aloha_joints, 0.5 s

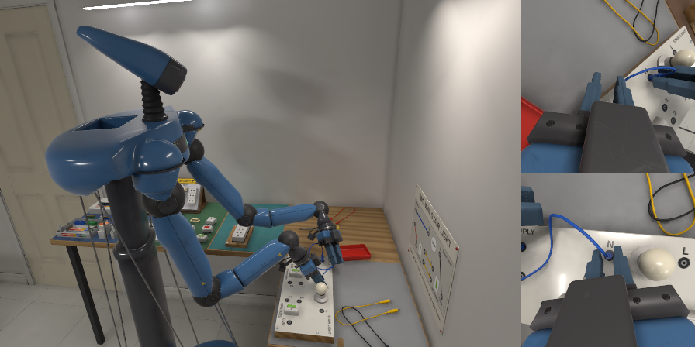R joints -24 7 105 -11 -83 21, 551 -52 57, 52 2 -85, 3 -100 0, 19. L joints -1 28 70 45 -86 -52, 637 46 70, 16 -71 -68, -84 -46 29, 23. Torso joints 676. Base. Camera 332 -1032 888, 2 93 -36, 100 -4 -6
[-0.020, 0.486, 1.220, 0.791, -1.493, -0.899, 0.25, -0.423, 0.121, 1.831, -0.198, -1.440, 0.364, 0.20, 0.676, 0.000, 0.000, 0.000]

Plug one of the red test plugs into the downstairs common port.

[0.086, 0.474, 1.392, 0.778, -1.628, -0.790, 0.25, -0.458, 0.163, 2.004, -0.208, -1.661, 0.344, 0.20, 0.675, 0.000, 0.000, 0.000]
